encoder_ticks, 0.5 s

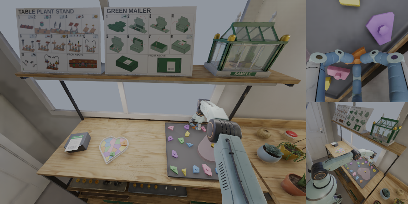R joints 10 69 37 0 69 -14, 684 -120 23, 0 -1 -100, 100 7 0, 15, tips 0 -16 132, 14 8 132, -13 7 133. Torso joints 313. Base. Camera 57 215 722, 81 5 -58, 6 -100 0
2158,2838,2474,2053,2827,1892,15,0,-16,132,14,8,132,-13,7,133,313,0,0,2048

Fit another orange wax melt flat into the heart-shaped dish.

2158,2844,2472,2053,2824,1892,0,0,-11,130,7,4,128,-5,3,128,313,0,0,2048
